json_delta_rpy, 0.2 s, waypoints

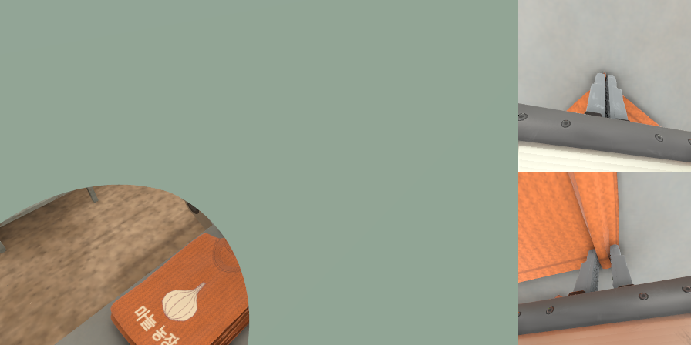R 541 -260 14, 0 1 -100, 100 0 0, 17. L 687 248 17, 38 0 -92, 0 -100 0, 3. Base. Camera 876 -763 750, -58 60 -56, 75 66 -8

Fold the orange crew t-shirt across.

{"right": {"position": {"x": 0.1, "y": 0.1, "z": -3.0}, "rotation": {"roll": -0.4, "pitch": 0.3, "yaw": 0.0}, "grip": 0.09}, "left": {"position": {"x": 0.5, "y": 0.0, "z": -3.1}, "rotation": {"roll": 0.0, "pitch": 0.2, "yaw": 0.0}, "grip": 0.03}, "base": {"forward": -0.1, "left": 0.0, "turn_left": 0.0}}
